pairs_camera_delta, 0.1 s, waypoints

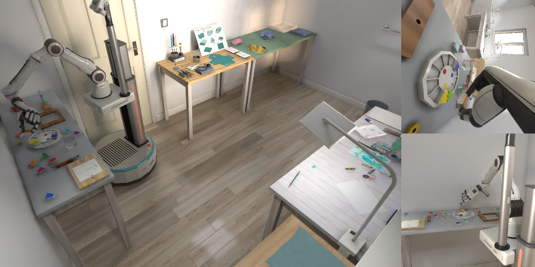R -1138 -23 1726, 1 98 -19, 100 0 3, 23, tips 21 35 176, 22 94 178, 9 64 89, -15 60 80, -31 60 72. Base. Camera 1196, 0 -77 -64

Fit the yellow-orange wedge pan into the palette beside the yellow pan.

position x=-20 y=+17 z=+49 rotation rx=+0.9 ry=-5.1 rz=-6.4 grip=-15 thumb thumb_x=+1 thumb_y=+12 thumb_z=-2 index index_x=+2 index_y=-12 index_z=-3 middle middle_x=+0 middle_y=+0 middle_z=+0 ring ring_x=+0 ring_y=+0 ring_z=-1 little little_x=+1 little_y=+0 little_z=+0 | base forward=+0 left=+0 turn_left=+0.0
